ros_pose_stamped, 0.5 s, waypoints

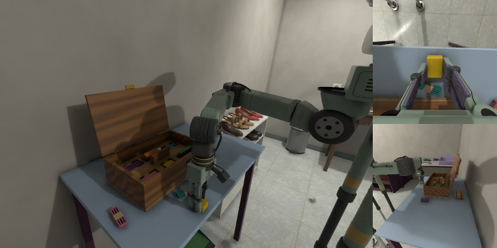R 497 324 27, 0 0 -100, -3 100 0, 33. Base. Camera 263 697 456, 58 -73 -36, -77 -63 3
pose: {position: {x: 0.4972, y: 0.3244, z: 0.0267}, orientation: {x: -0.015, y: 1.000, z: 0.001, w: 0.001}}
gripper: {position: 0.0330}
base: {forward: 0.0000, left: 0.0000, turn_left: 0.000}

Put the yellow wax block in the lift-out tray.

pose: {position: {x: 0.5382, y: 0.3108, z: 0.1147}, orientation: {x: 0.217, y: 0.976, z: -0.001, w: 0.002}}
gripper: {position: 0.0240}
base: {forward: 0.0001, left: 0.0001, turn_left: 0.000}
